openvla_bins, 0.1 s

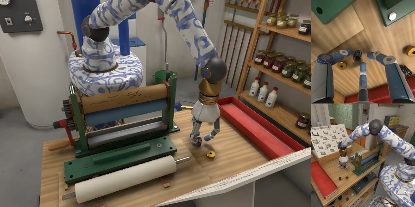R 159 116 730, -3 84 54, 62 -41 67, 38, tips 0 -40 147, 17 10 147, -18 10 147. Base. Camera 519, 2 -84 -54

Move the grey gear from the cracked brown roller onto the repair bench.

128 120 122 128 128 128 130 128 126 128 130 129 128 126 129 128 128 128 128
